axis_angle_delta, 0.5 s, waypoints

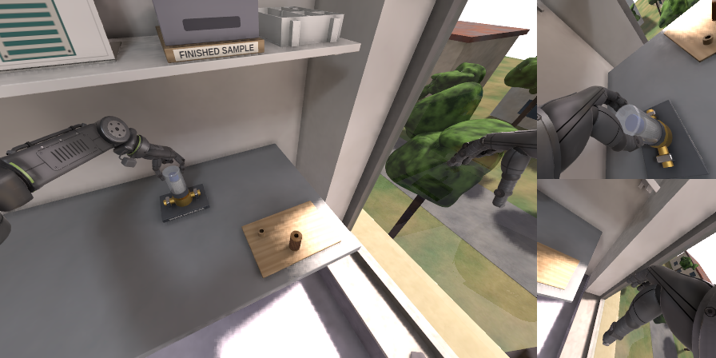R 372 -381 1163, 0 0 -100, 100 0 0, 81, tips 13 -10 103, 18 89 104, 3 90 105, -11 90 102, -24 88 86. L 643 274 968, -1 2 -100, -60 80 2, 46, tips 13 -11 105, 20 -69 105, 5 -68 105, -8 -35 48, -18 -34 44. Base. Camera 136 -6 1412, 72 -4 -69, -6 -100 0

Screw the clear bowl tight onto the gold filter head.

right position: 0.0 0.0 0.0; rotation: -0.58 -0.81 0.11 0.1
left position: -0.1 -0.1 0.0; rotation: -0.11 -0.03 -0.99 10.2; gripper: 5.3; thumb: -0.1 0.5 0.0; index: 0.0 -0.5 0.0; middle: 0.0 -0.5 0.0; ring: 0.0 0.0 0.0; little: 0.0 0.1 0.1
base: 0.0 0.0 0.0
